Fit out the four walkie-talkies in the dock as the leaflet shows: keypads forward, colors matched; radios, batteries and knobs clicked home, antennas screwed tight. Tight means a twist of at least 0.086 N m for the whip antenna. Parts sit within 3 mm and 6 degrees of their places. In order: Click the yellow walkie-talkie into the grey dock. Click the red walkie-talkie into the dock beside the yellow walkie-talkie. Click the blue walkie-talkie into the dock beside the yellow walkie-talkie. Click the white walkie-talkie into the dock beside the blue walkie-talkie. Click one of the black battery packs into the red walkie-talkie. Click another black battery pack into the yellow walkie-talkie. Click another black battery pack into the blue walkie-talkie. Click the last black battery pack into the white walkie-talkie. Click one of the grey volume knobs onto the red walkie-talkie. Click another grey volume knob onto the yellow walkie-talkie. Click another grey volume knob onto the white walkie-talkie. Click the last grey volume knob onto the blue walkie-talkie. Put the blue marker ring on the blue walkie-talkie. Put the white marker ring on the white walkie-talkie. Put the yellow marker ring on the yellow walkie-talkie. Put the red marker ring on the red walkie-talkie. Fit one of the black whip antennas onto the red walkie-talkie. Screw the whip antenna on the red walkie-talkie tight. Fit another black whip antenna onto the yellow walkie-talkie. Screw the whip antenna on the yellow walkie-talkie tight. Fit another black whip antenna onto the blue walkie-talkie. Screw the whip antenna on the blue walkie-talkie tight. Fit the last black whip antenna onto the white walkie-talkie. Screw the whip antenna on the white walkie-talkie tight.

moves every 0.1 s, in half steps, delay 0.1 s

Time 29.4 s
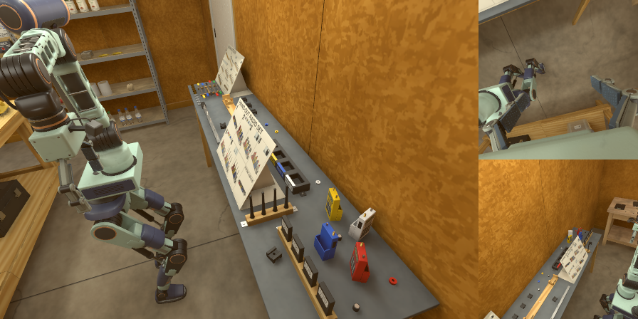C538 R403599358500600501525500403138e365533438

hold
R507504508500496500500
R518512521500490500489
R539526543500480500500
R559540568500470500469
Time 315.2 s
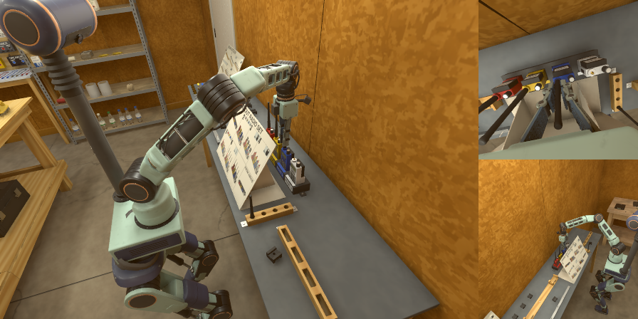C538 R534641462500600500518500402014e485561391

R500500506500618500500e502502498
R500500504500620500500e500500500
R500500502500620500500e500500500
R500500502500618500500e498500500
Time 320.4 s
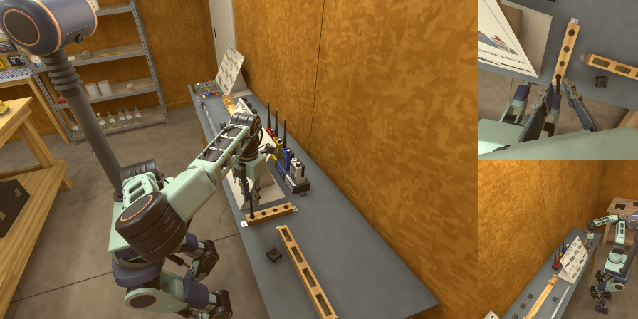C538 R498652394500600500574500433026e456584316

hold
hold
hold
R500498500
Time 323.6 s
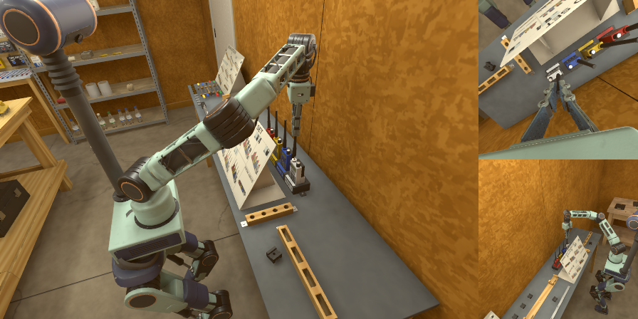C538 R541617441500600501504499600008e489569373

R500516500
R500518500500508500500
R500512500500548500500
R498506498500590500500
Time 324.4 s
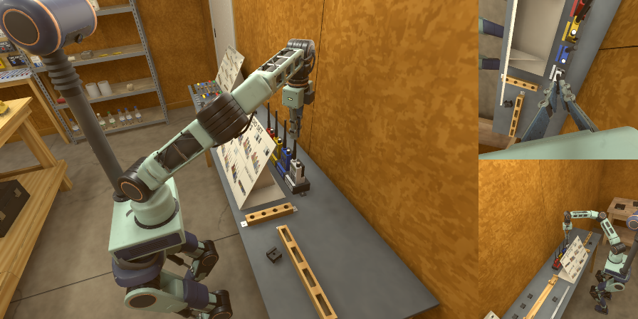C538 R541620441501600502571498570008e486564373

R492506498498614502500
R492506498496614502500
R490506498496614502500
R490506498498614504500
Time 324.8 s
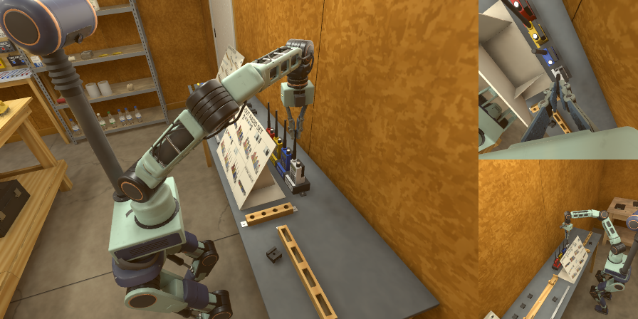C538 R541620442502600501600498493008e481558376

R490506500498616504500
R490506502498612504500e480478528
R490506502498612502500
R490506502498612502500e492492516
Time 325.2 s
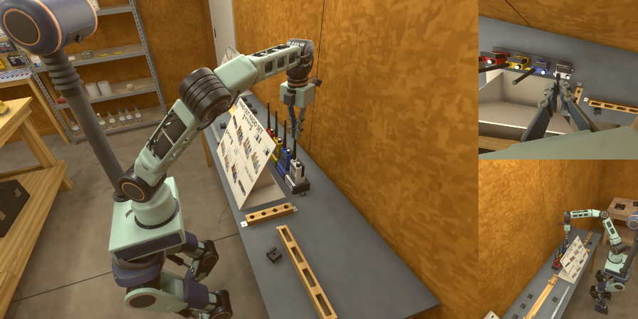C538 R541620442502600500561499421008e477553380

R490506504498614504500e500500512
R490506504500614504500e504504506
R492506506500612502500e508508500
R492506506500614502500e510508502
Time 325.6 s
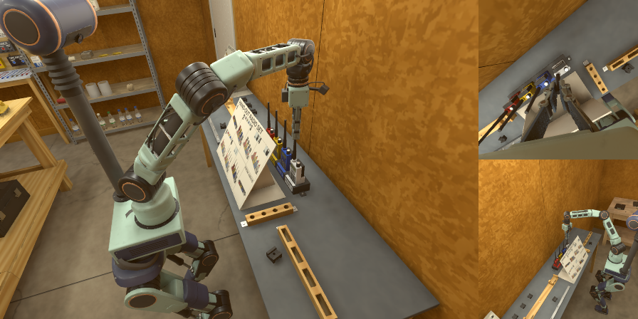C538 R541620442502600499482500402008e475552383

R494506506500614502500e506504502
R494506508500612502500e506504502
R496506506500614502500e506504502
R498506506500612502500e506506500
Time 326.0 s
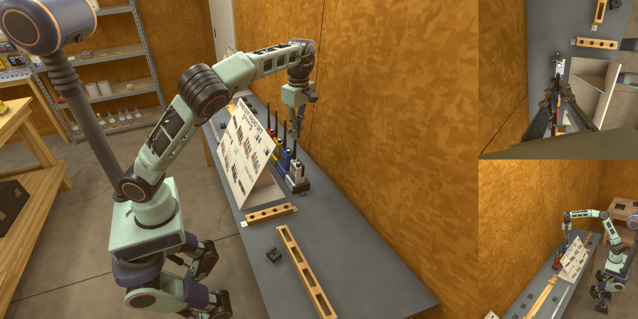C538 R541620441500600499414500449008e476553383

R498506506500614502500
R498506504500606500500
R500506504500568500500
hold
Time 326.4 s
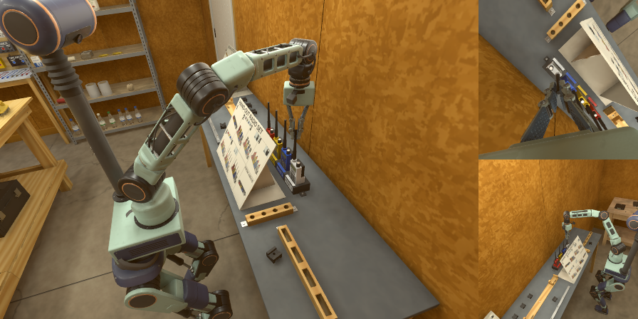C538 R541620441500600500404500527008e475552384

R500506506500504502500
hold
hold
R500502504
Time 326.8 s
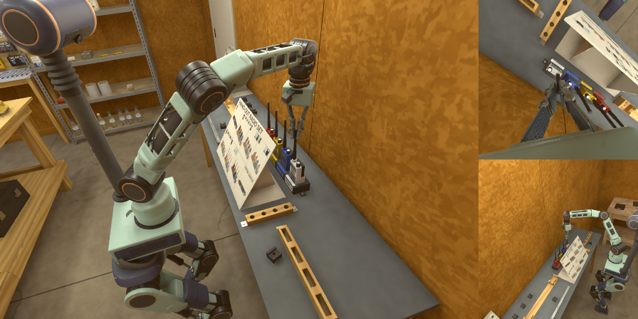C538 R541620441499600500407499538008e475552385

R500496504
hold
hold
R500496504500500500518
hold
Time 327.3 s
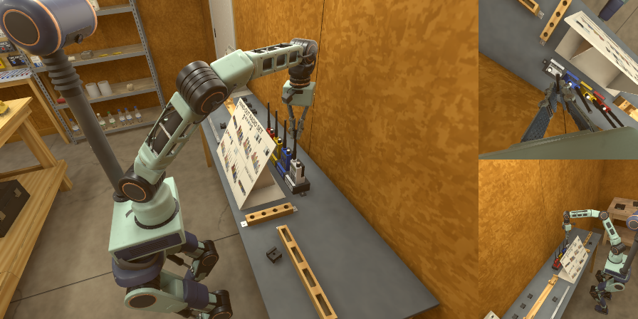C538 R541620441499600500407499538008e475552385

hold
R500500500
R500500500502492500500
R498500502502454500500
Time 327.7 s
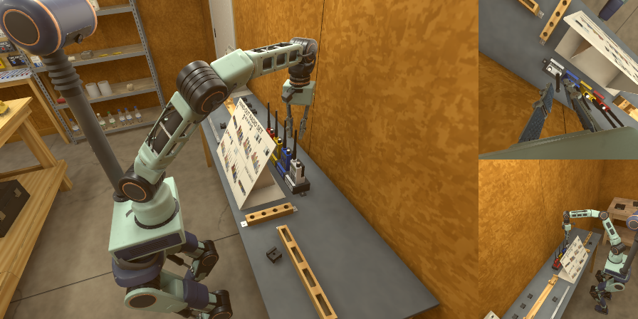C538 R541620442499600500407499538026e475552385

R498502502500414500500
R498508502500396500500
R498512502502394500500
R496514502502392500500
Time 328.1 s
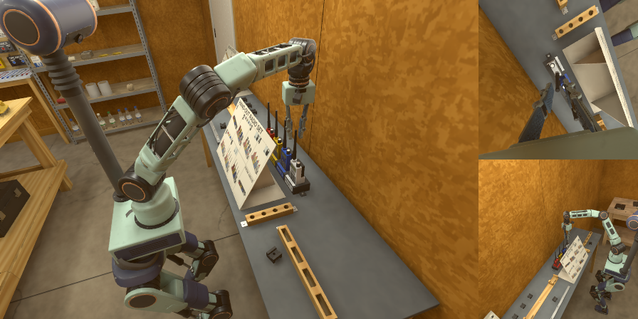C538 R541620442499600500401499486026e478554382

R496516500500392500500
R496516500500392502500
R496518500502392502500
R498518498502390502500
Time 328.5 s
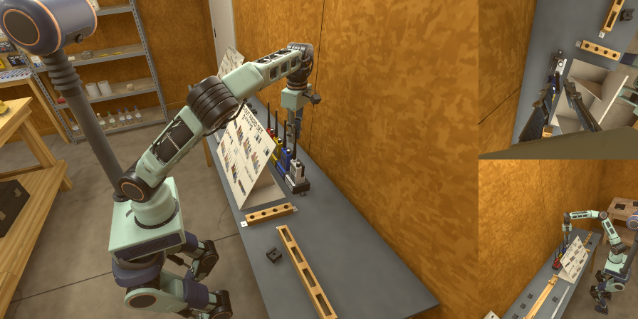C538 R540624442500600499442499419026e482559377

R498516496500392500500
R498516498500390500500
R498516498502392502500
R500518498500390502500
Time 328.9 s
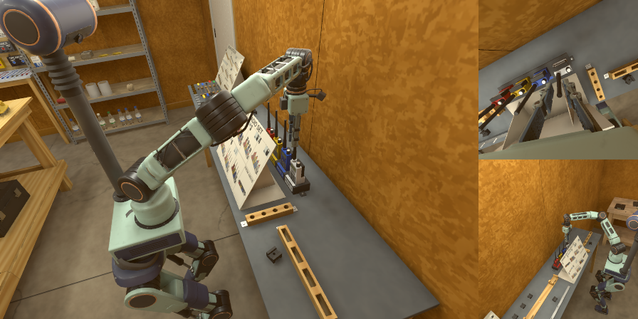C538 R540627442500600500520500402026e486565373

R500518498500392500500
R500516498500392500500
R502516496500390500500
R502518498500390500500
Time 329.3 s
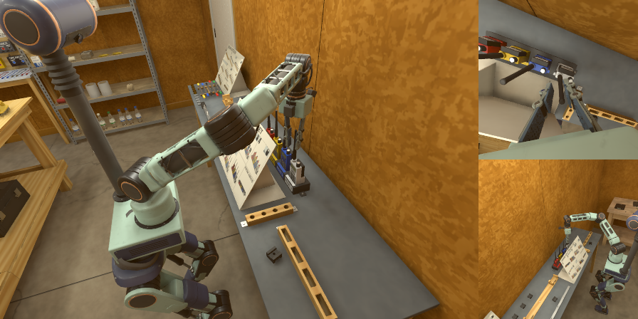C538 R540631441500600500585500447026e490572370

R502518498500392500500e520538490
R504516498500392500500e520540492
R504516500500392502500e510522496
R502516502500392502500e504508498
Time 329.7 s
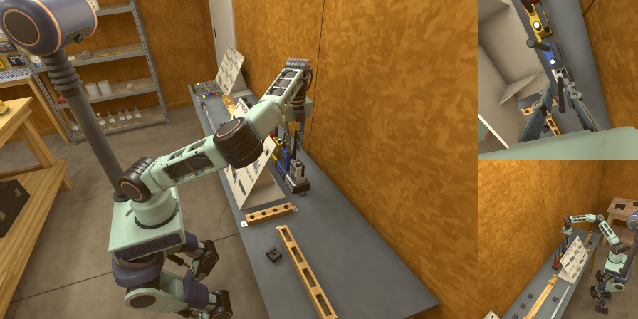C538 R540634441501600500597499526026e494580367

R502516502500392500500e504510496
R502518500500392500500e502506496
R502516502502392500500e504510496
R502510504502394500500e500502498
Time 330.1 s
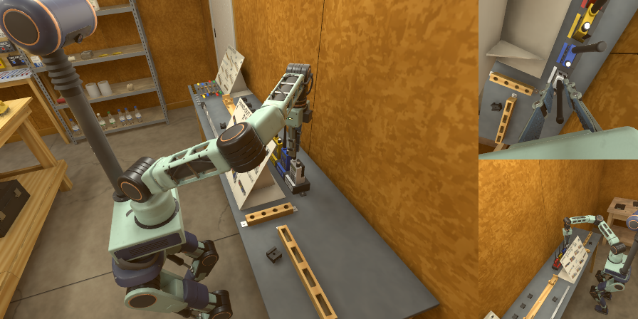C538 R541638441500600500547500588026e495582367

R502508502500392500500e502504502
R502502502500390500500
R502500504502400500474e506512500
R500500502502438500500
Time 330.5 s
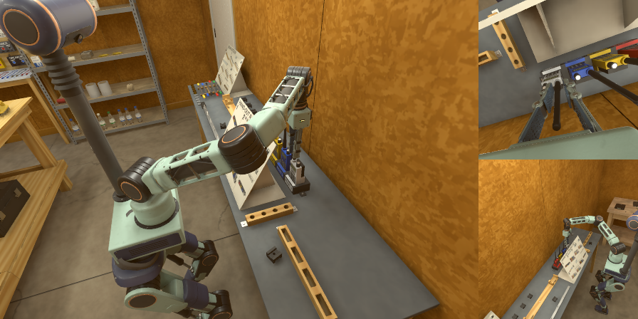C538 R541640441500600500469500595026e496584367

R498500500500476500500
hold
hold
hold
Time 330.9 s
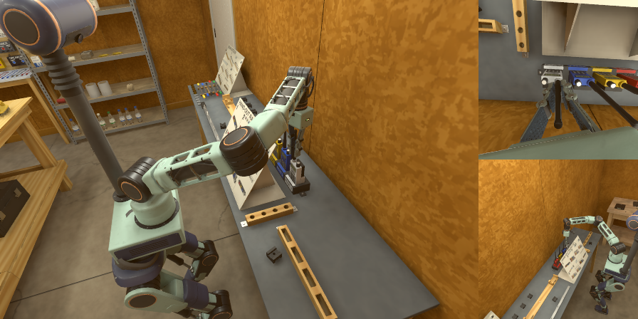C538 R542640441500600500443500582013e496584367

R496500504500510500500
R496500502500550500500
R496500500500592500500
R496500500500612500500
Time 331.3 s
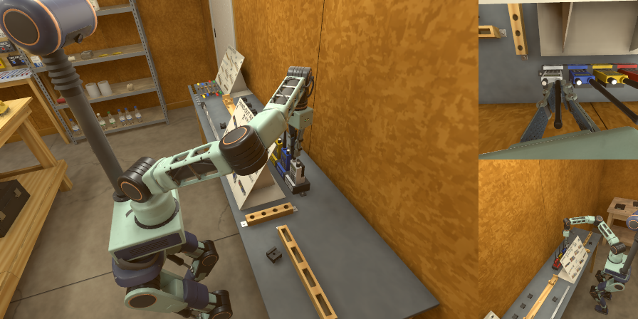C538 R542640441500600500457500590013e496583367

R494500498500616500500
R492500498498620500500
R492500498498618502500
R490500498500616502500
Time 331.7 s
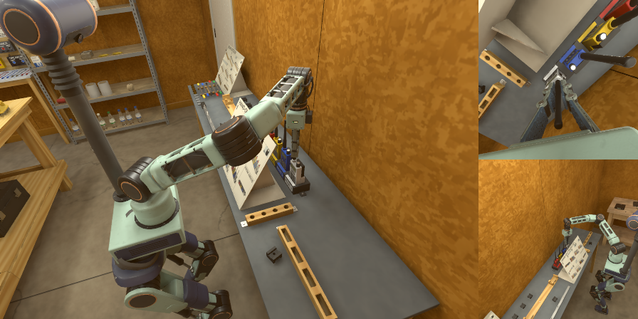C538 R542640441501600500539499592013e492576367

R490500498498618502500
R488500498498618502500
R486500498498618502500
R486500500498618502500
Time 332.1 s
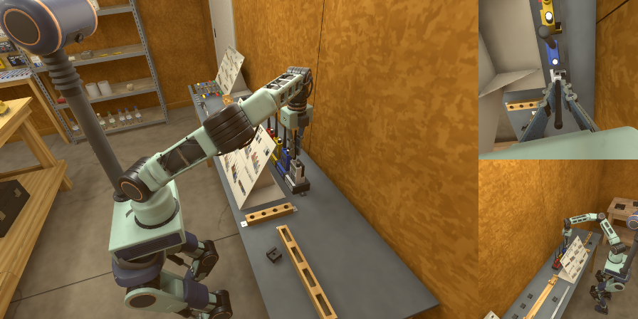C538 R541640441502600500595498531013e488569370

R486500500498618504500
R486500502500618504500
R486502502500618502500
R486502504498618502500
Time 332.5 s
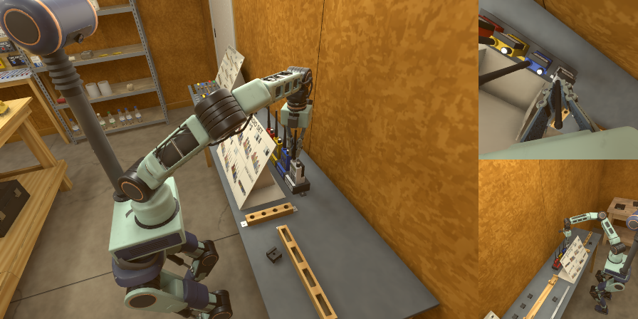C538 R541640441501600500585499447013e484562374

R486502504498618504500
R488502506500618504500
R488502506500618502500e490488518
R490502506500620502500e496496510
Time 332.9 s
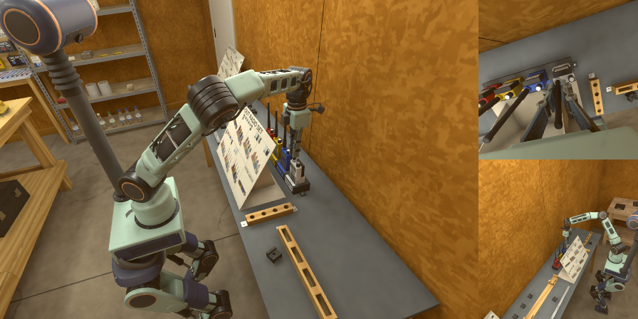C538 R541640441501600500516500401013e481557379

R490502508500620502500e500500506
R492502508500618502500e504504502
R494502506500618502500e506504498
R494502506502618502500e502502500
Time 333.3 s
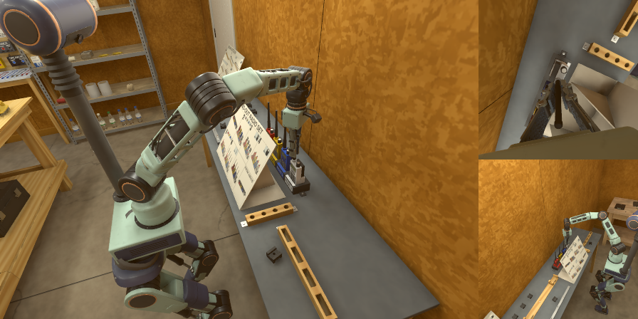C538 R541640442501600500434500425013e480557380

R496502506502616502500e502502500
R496502504500618502500
R496502504500610500500
R496502504500570500500
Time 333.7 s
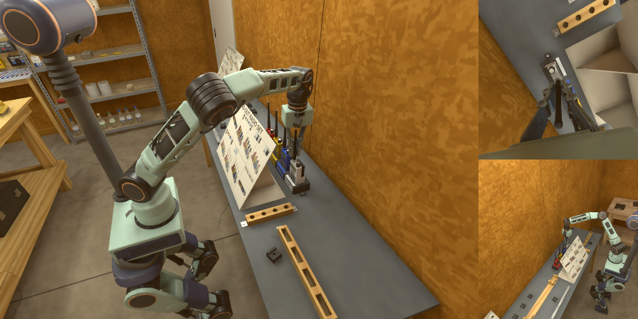C538 R541640442500600500400500502013e480556381

hold
R496502504500506502500
hold
hold
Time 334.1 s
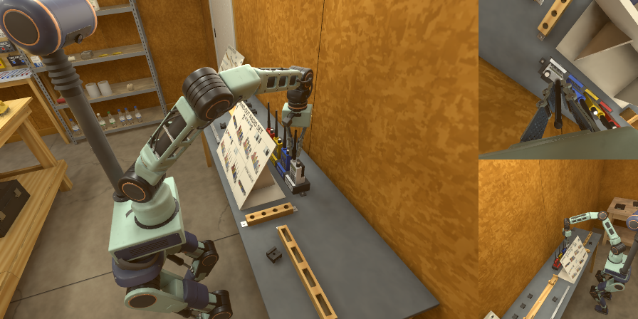C538 R542640442500600500405500531013e479555383

R496502504500502500513
hold
hold
hold
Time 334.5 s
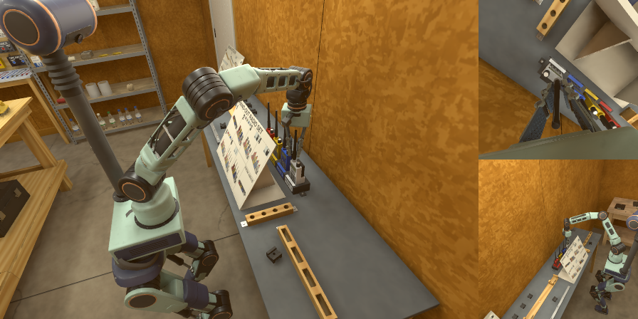C538 R541640442501600500405500532025e478555383

R500500498502492502500
R498500500502452502500
R498500502500408500500
R498500502500386500500
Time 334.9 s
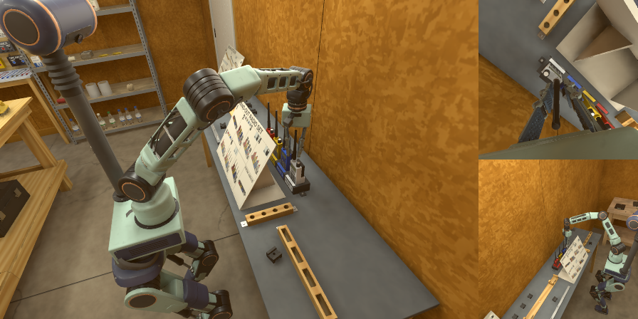C538 R541640442500600501402499518026e479556381

R496500502500382500500
R496500500502384500500
R496500500502384502500
R498500498500384502500
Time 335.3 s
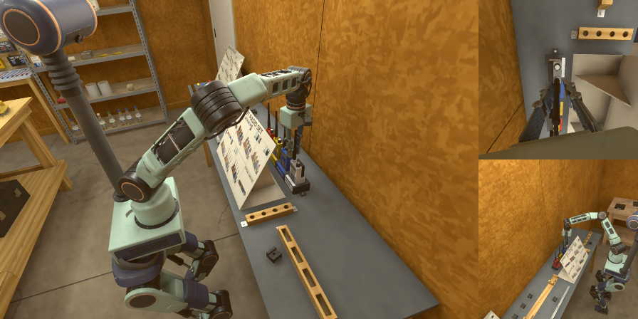C538 R540640443500600501422500437026e483561376

R498500498500382500500
R498500498500382500500
R498500498500384500500
R498502498500384500500
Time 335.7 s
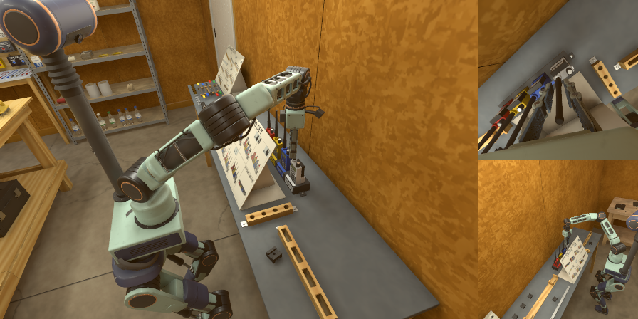C538 R540640442500600500499500400026e488567372

R498500498500382502500
R500500496500382502500
R502500498502382500500
R502502500500384500500e518536488
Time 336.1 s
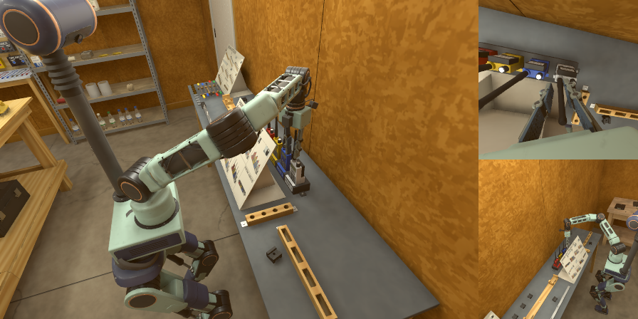C538 R540640441500600499576500435026e491573369

R502500500500384500500
R502502502500382502500
R502500500500382500500
R504500500500382500500e504512498
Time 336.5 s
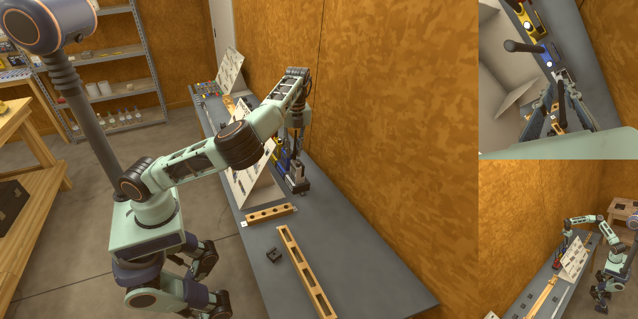C538 R540640441500600500599500516026e494580366

R504500500500384500500
R504500502500382500500e500500502
R502502502500384500500
R502500502500382500500e500500502
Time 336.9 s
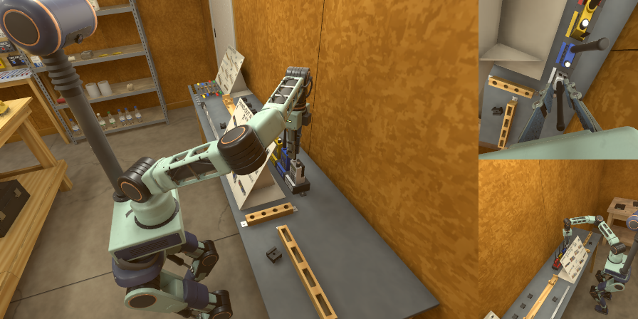C538 R541640441501600500541500591026e496583366

R502500502500382502500e500498502
R502500504500384500500
R500500504502390500474
R500500502500430500500
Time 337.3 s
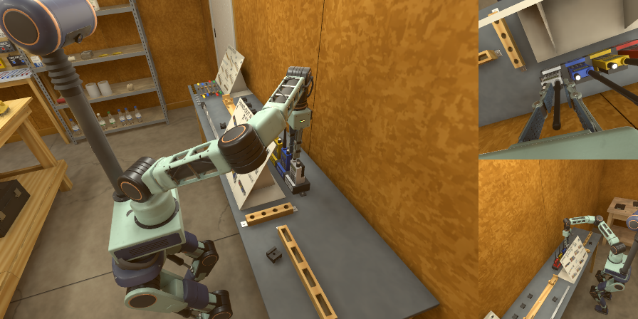C538 R541640442500600500467500594026e496583367

R502500500500476500500
hold
hold
hold
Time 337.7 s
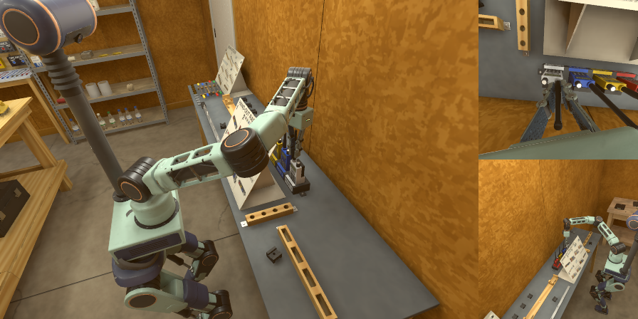C538 R542640441500600500439500579013e497585367

R498498504502510500500
R498498504502550500500
R498498502500592500500
R496498500500612500500
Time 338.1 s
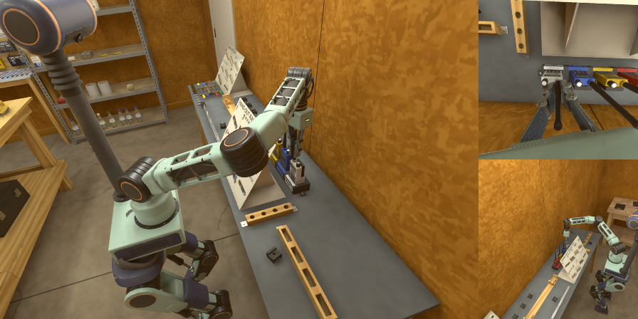C538 R542640441500600500452500588013e496584367

R496498500500618500500
R494498498500618500500e486474504
R494500498500618500500
R492500498498620500500
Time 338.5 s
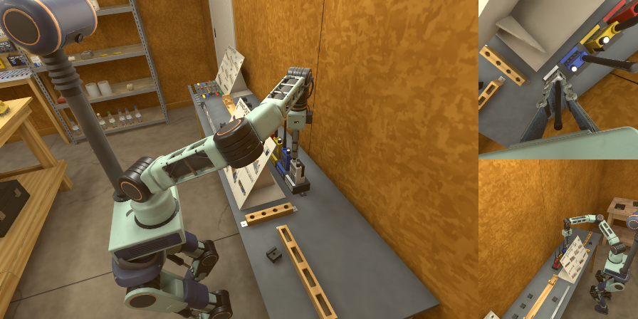C538 R542640441501600500533499595013e493578367

R490500498498618502500
R490500498498618502500
R488500498498620502500
R486500498498620502500
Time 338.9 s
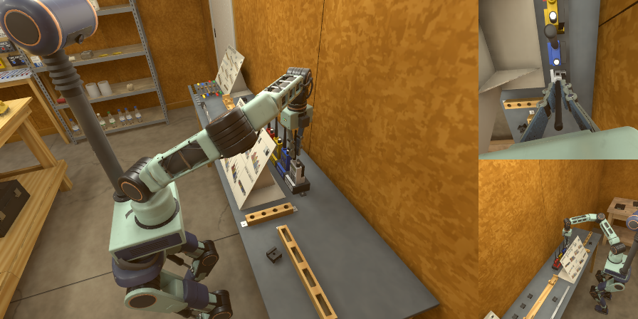C538 R541640441501600500593499536013e490571369

R486500500498618502500
R486500500498616502500
R484500502498618502500
R484500502500620504500
